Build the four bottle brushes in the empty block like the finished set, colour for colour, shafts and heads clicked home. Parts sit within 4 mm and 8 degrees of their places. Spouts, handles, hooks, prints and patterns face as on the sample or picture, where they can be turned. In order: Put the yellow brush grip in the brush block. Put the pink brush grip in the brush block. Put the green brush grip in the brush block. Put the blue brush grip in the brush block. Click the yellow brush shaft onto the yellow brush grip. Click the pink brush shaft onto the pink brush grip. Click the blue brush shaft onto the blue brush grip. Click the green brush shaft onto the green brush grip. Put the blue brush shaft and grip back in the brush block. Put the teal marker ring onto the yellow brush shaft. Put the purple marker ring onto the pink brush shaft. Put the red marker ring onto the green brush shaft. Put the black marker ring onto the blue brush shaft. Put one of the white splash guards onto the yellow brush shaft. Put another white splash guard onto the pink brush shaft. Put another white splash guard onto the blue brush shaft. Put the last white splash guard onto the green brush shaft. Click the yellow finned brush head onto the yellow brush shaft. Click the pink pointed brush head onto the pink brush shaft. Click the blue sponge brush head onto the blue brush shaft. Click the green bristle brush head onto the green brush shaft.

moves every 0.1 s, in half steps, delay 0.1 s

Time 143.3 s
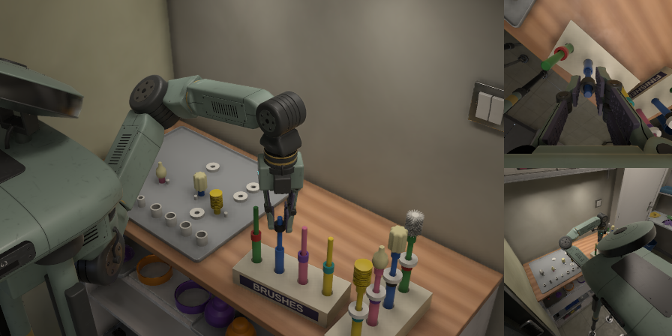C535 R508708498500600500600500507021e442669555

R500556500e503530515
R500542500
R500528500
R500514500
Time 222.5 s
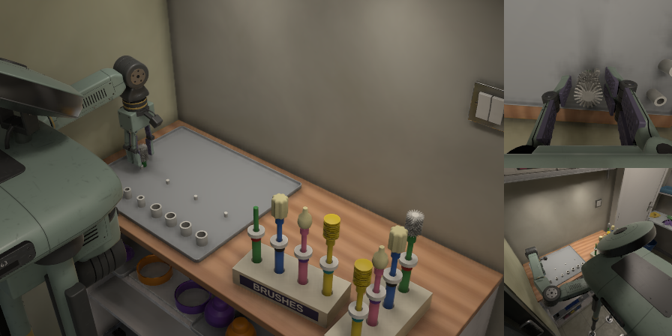C535 R417739612500600500440500420048e355695548

hold
R500500500
hold
R500500500500500500460
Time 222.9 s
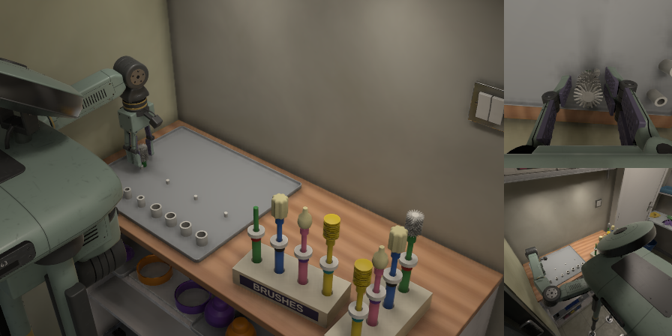C535 R417739612500600500440500420048e355695548

R500500500500500500460
R500500500500500500460
R500500500500500500460
R500500500500500500466
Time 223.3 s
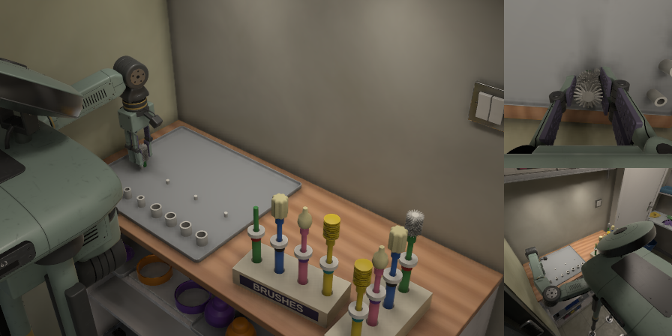C535 R417739612500600500440500420031e355695548

hold
hold
hold
R500492500
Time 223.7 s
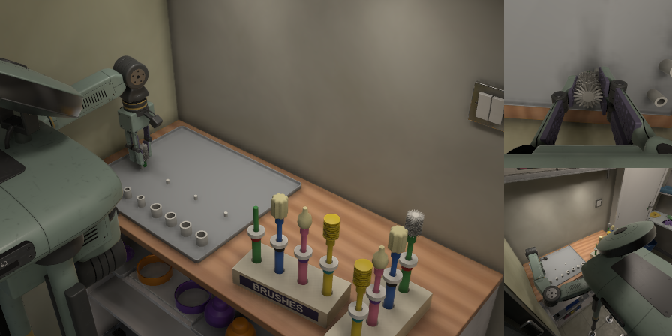C535 R417739612500600500440500420030e355695548

R500480500
R502460498
R503440496
R511428486
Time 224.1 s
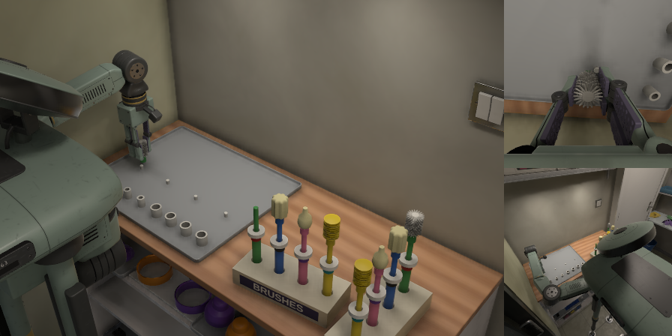C535 R418734611500600500440500420030e356693548

R526430465
R542434443
R554448427
R562458419498498500500
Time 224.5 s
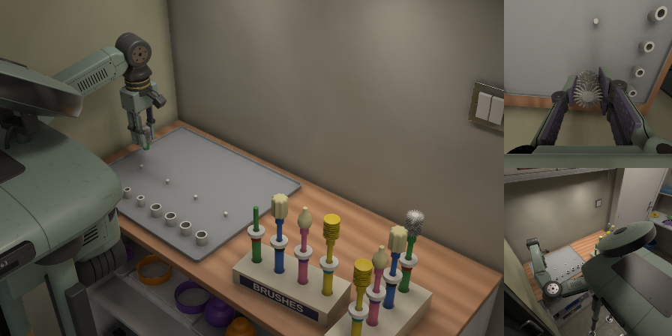C535 R424720603500600501440501420030e358685547

R565466413
R565472413498498500500
R567472412
R569472412498498500500
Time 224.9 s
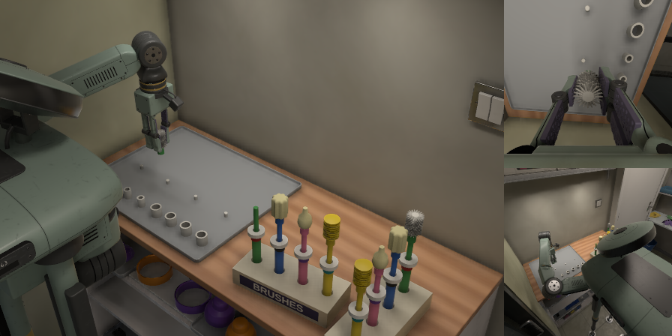C535 R437713585500600501441500419030e360679545

R567472412e530482512
R567472412498498500500e535488520
R567474412e542492525
R567472412498498500500e551492531
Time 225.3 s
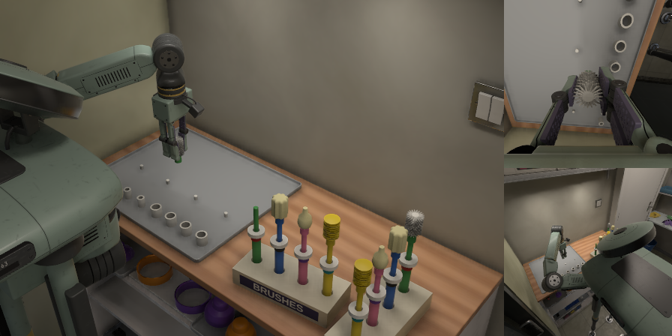C535 R450707567499600500442500418030e366674547

R567474414e554482524
R567472412498498498500e557464512
R567472412e560458504
R565472413500498500500e572474517
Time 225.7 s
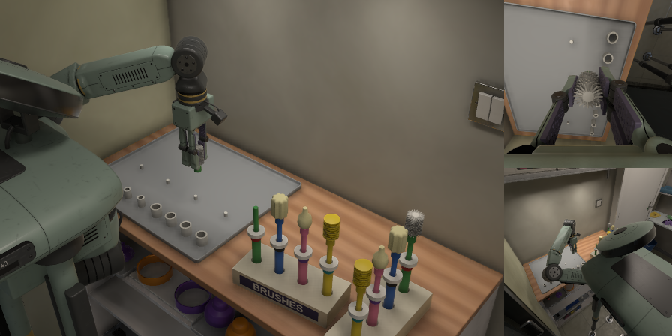C535 R465700546500600500443500418030e380667551

R567474412500498500500e581480521
R567472414e589486523
R567472414498498498500e598492520
R567472412e607494516
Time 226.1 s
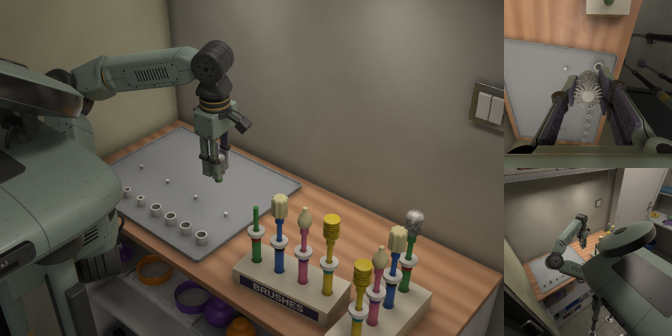C535 R477695530500600501444500417030e393664554

R567476412498498500500e612494509
R562478417e610494502
R556484428e597498496
R545490442e577498492
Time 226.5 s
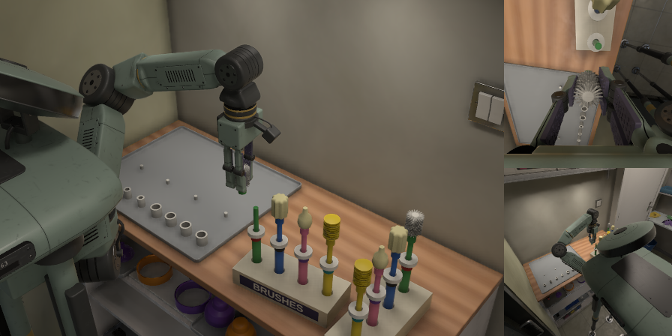C535 R490690512499600500445500416030e416662556

R531500461e550504496
R515506479e529506500
R506504493e512506502
hold
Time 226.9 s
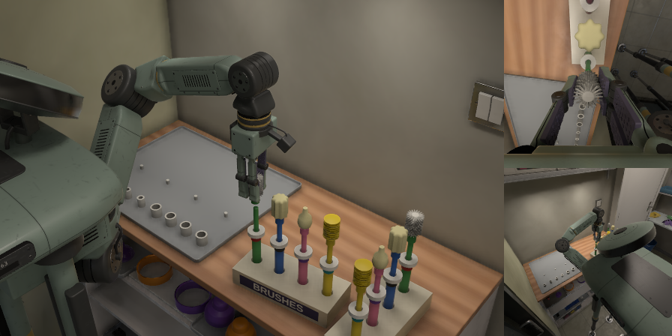C535 R496690505500600500445500416030e428662554

hold
hold
hold
hold
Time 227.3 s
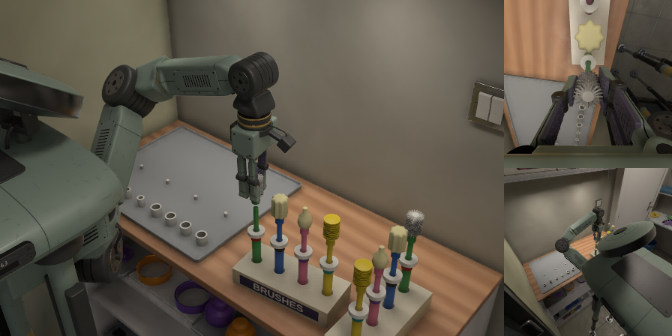C535 R496690505500600500445500416030e428663555

R500502500
hold
hold
hold
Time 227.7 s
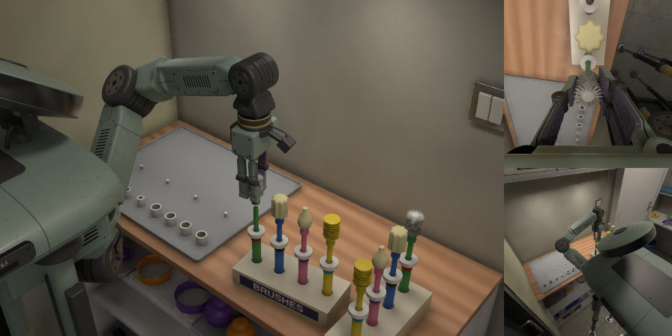C535 R496690505500600500445500416030e428663555

R500506500
R500514500
R500520500
R500522500
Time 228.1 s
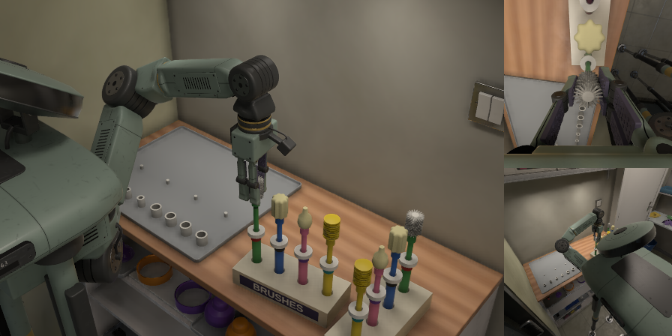C535 R496692505500600500445500416030e428663555

R500522500
R500522500
R500530500
R502532502
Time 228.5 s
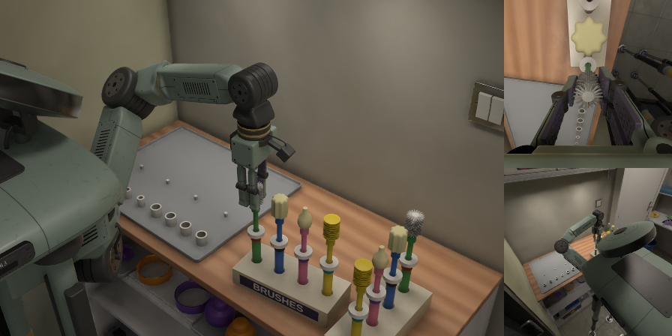C535 R496696505500600500445500416030e428665556

R502538502
R502542502
hold
hold
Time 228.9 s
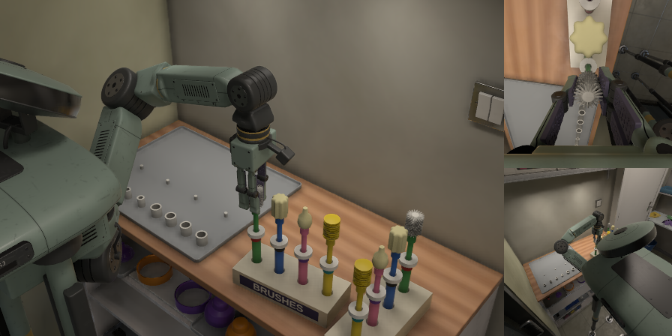C535 R496697504501600500445500416030e428666557

R504520503
R502506502
R502498502
R500490500
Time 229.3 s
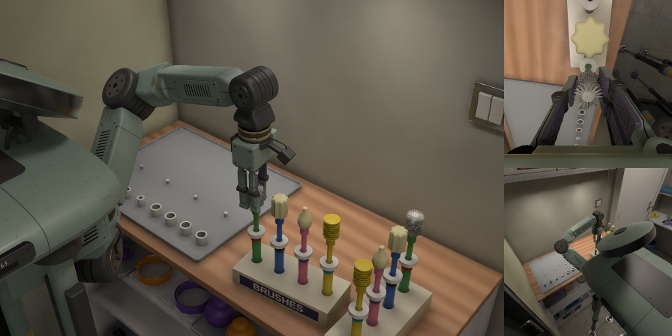C535 R496697505500600500445500416030e428666557

R500488500
hold
hold
hold
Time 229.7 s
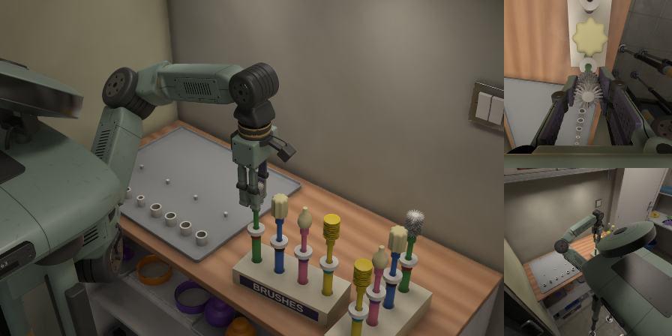C535 R496695505500600500445500416030e428665556

R500508500
R500514500
R500512500
hold
